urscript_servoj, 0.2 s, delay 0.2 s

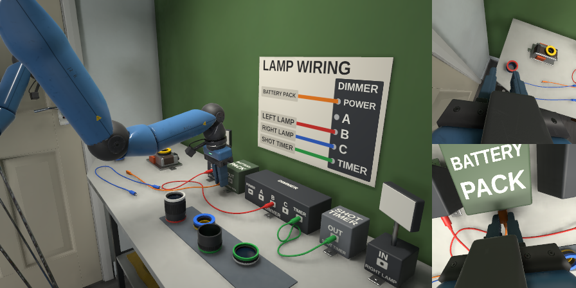R joints 14 18 81 -1 -91 7, 565 -335 44, 13 -4 -99, -35 -94 0, 16. L joints 29 0 137 28 -98 -26, 483 317 276, 70 -14 -70, -20 -98 0, 30. Torso joints 721. Base. Camera -183 -865 448, 77 57 -29, 59 -81 -2
servoj([0.2361, 0.3209, 1.4055, -0.0126, -1.5900, 0.1157]) # right
rq_move(212) # right
servoj([0.4977, 0.0030, 2.3972, 0.4854, -1.7157, -0.4534]) # left
rq_move(173) # left
set_torso([0.721])
set_base([0.000, 0.000, 0.0000])

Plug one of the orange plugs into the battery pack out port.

servoj([0.2378, 0.3462, 1.3692, -0.0158, -1.5717, 0.1138]) # right
rq_move(233) # right
servoj([0.4955, 0.0038, 2.3959, 0.4834, -1.7152, -0.4525]) # left
set_base([0.000, 0.000, -0.0001])
